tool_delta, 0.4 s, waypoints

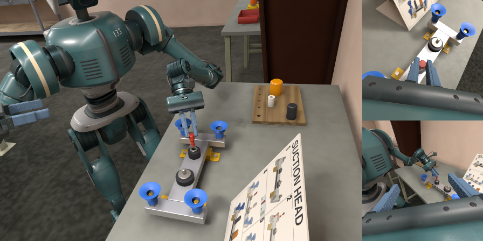R -384 313 566, 81 18 55, 58 -20 -79, 110. L -36 515 671, 9 71 -70, -99 1 -13, 15. Base. Camera 1500, -7 57 82, 99 13 0

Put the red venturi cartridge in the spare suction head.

R500500500 L496501512500500500493 B500500500
